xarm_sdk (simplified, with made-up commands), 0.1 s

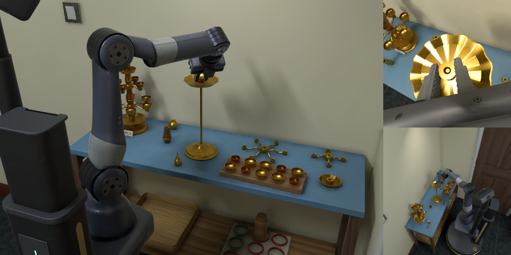R 510 -133 306, 54 40 -74, 60 -80 0, 24. Base. Camera -704 -574 774, 83 33 -46, 36 -93 -1
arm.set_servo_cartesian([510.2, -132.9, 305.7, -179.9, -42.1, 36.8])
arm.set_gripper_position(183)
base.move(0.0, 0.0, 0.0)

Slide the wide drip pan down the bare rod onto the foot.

arm.set_servo_cartesian([510.1, -133.6, 265.4, -179.9, -42.1, 36.8])
arm.set_gripper_position(0)
base.move(0.0, 0.1, 0.0)
